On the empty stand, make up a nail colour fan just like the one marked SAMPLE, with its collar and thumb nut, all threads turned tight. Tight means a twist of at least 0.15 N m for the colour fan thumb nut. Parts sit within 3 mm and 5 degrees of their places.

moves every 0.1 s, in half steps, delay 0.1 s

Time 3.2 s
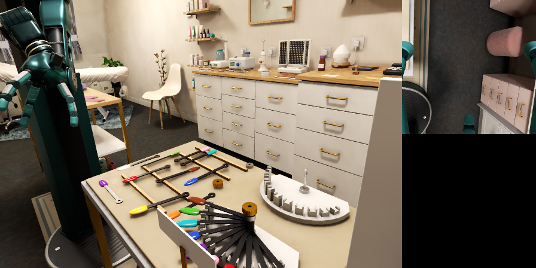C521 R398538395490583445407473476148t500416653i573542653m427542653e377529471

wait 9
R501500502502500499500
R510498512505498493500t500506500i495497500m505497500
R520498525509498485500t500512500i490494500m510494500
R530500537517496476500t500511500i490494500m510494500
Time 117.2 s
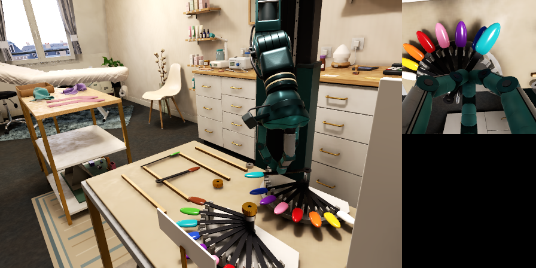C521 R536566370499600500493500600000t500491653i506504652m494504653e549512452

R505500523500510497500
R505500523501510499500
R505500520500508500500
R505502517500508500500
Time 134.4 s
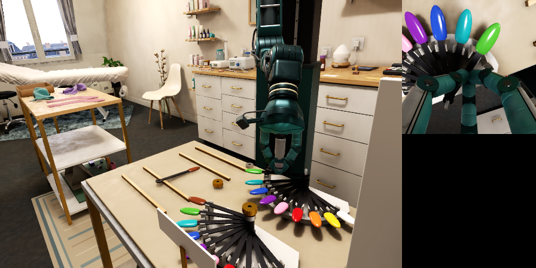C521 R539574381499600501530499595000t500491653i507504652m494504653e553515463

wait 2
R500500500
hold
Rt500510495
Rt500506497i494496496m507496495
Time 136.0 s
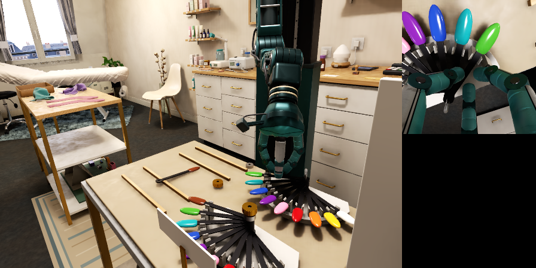C521 R539575381499600501530500595015t500484653i514508653m486508652e553515463

R474468514489528500500
R456470526476548501500
R438480537466566502500
R427488542463578499500
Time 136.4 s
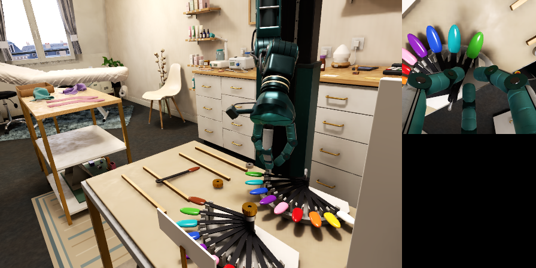C521 R532569385497599488555512583015t500484653i514508653m486508652e553516474

R421496545468584495500
R417502543479588492500
R414506540488590487500
R411512540492592486500
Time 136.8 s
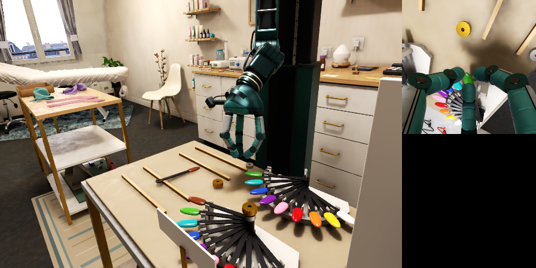C521 R514568394488595472593520529015t500484653i514508653m486508652e554517478

R413516542495592483500
R413520542500592480500
R413522542508590479500
R420526538516584476500
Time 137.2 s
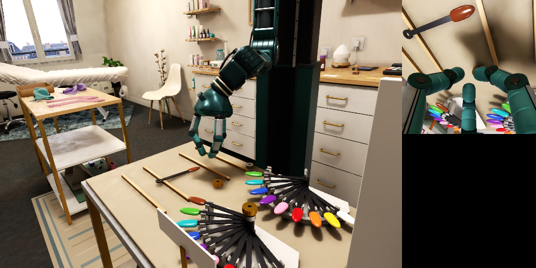C521 R497571402484596477595508470015t500484653i514508653m486508652e550516471

R430530531518574475500
R447532523513554482500
R467530515507534490500
R487516510504518496500
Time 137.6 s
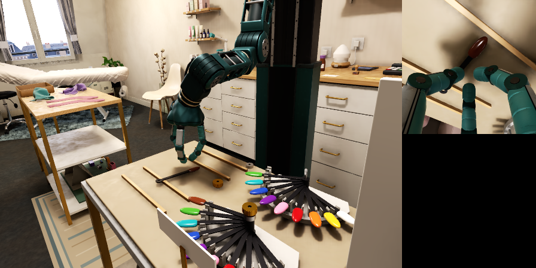C521 R482579410493600494564500423015t500484653i514508653m486508652e534509453

R497504506
R500500500
hold
R499502496
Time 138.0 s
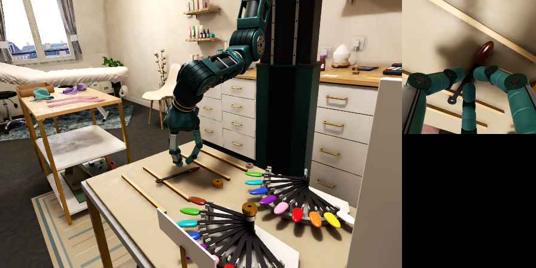C521 R481580411494600496560500420015t500484653i514508653m486508652e533509452

R492508480
R485514467
R488514473
R495514486
